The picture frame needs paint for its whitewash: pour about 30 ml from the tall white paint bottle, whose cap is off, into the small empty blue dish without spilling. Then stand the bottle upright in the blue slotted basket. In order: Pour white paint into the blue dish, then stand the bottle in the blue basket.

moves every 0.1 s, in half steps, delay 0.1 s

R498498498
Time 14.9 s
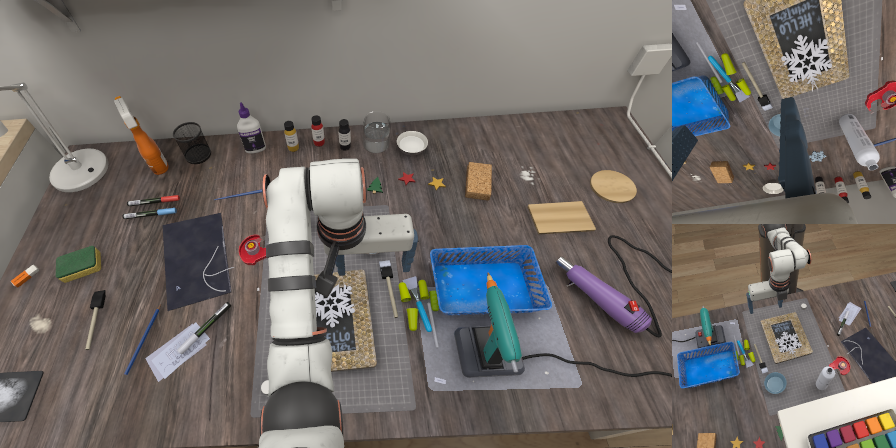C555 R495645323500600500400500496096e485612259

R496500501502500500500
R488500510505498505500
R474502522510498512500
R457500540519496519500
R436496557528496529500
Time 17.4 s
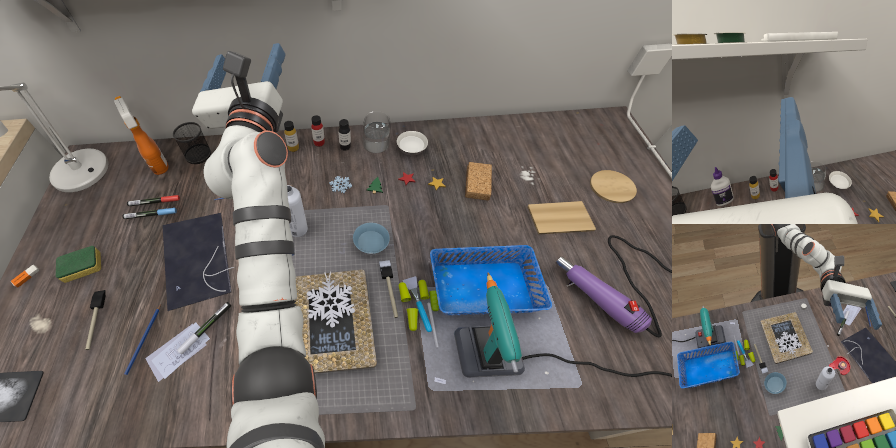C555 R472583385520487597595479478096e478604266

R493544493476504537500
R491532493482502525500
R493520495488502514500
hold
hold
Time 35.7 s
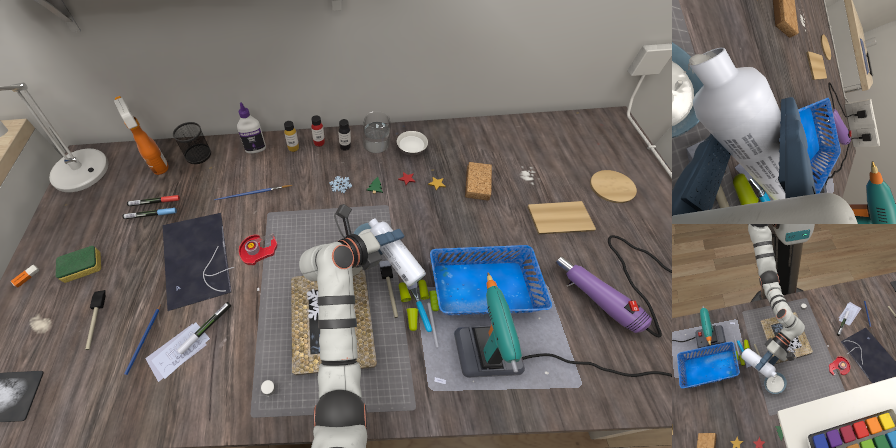C555 R525684365577537552543410500048e493672268

R505468495539504522500
R512460490541508523500
R519454485541512521500
R527450480542516519500
R534450475542520517500
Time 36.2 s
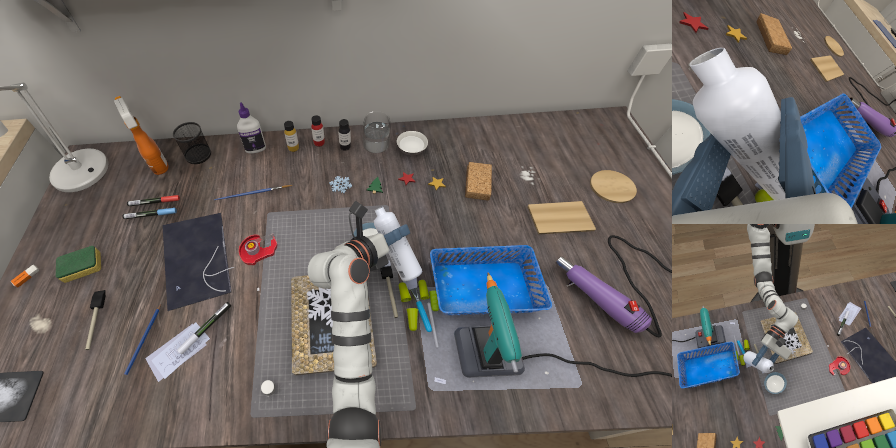C555 R527677363572533561560426469048e498676264

R543452472540524515500
R549456469541526513500
R554460468541528513500
R560468467539530510500
R562476465537530508500
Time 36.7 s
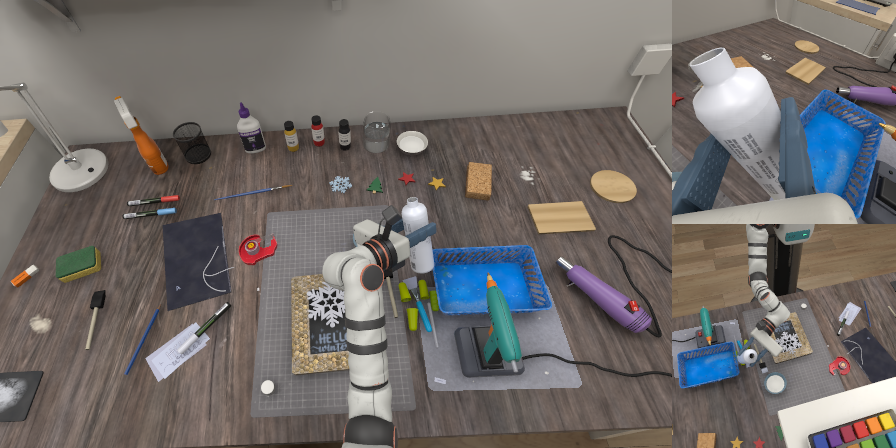C555 R541663356582520554557460429048e505676262

R565486464537530508500
R562496465535530508500
R553510470530526505500
R540520476524520504500
R523522483516512503500
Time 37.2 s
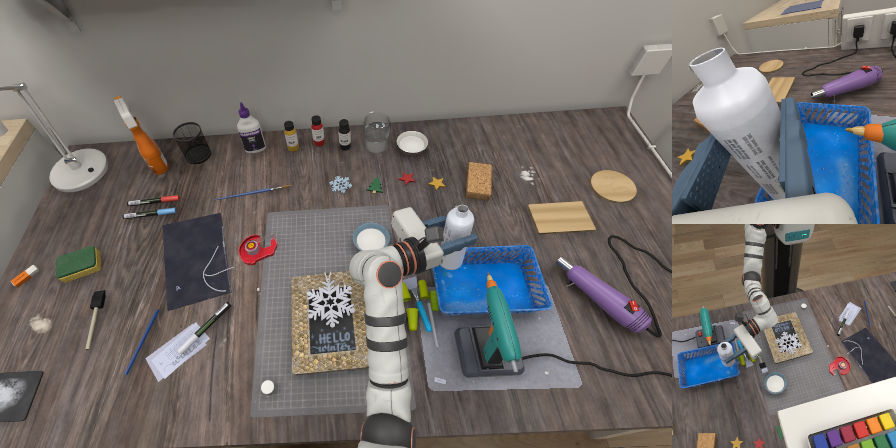C555 R559662347593511535536492407048e511674262

R510520489508506501500
R503512494
hold
R496498497
hold
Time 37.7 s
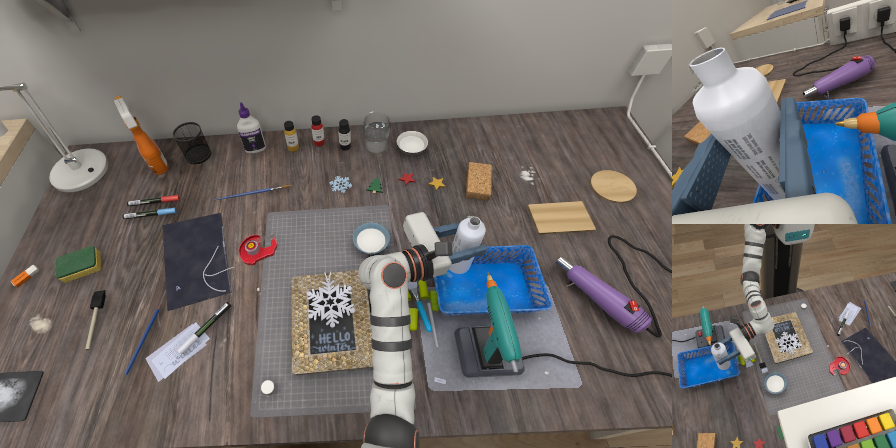C555 R563666345595510530530500405048e512675261

hold
hold
hold
hold
hold
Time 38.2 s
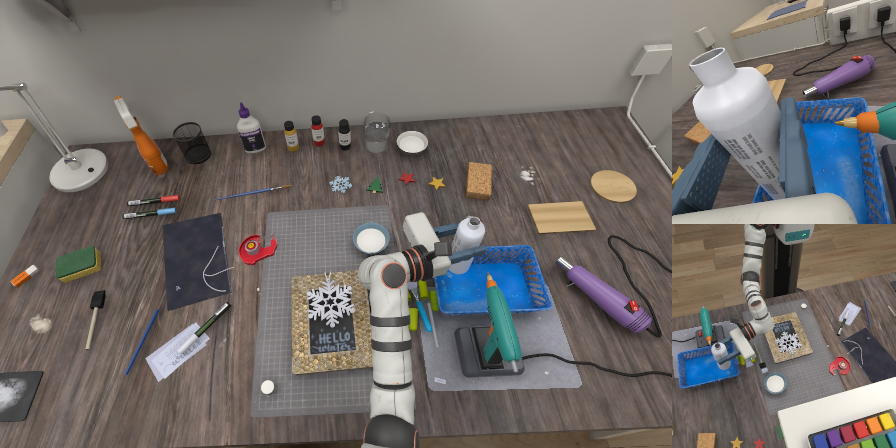C555 R562666345595510530530500405048e512675261

R498496498
hold
R498500498
R496510497
R496524497
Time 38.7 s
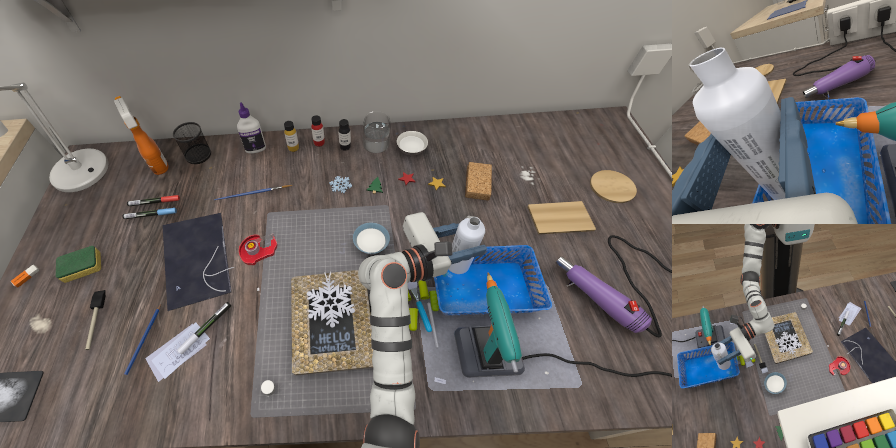C555 R562666345595510530530500405048e512675261

R496538497502502500500
R496546497
R496544497500500502500
R498536498
R498528498
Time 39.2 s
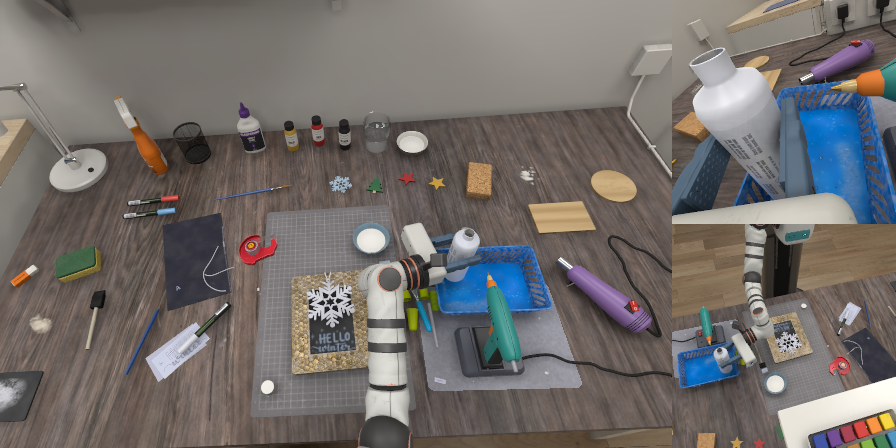C555 R562677345595511529529500404048e510677260

R498522498
R496514497
R496506497
R498500498
hold
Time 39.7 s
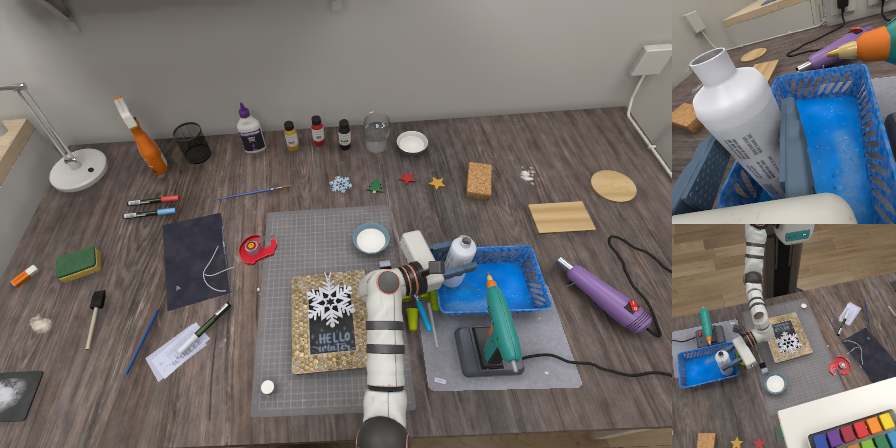C555 R562683345595511529529500404048e509677260

hold
hold
hold
hold
hold
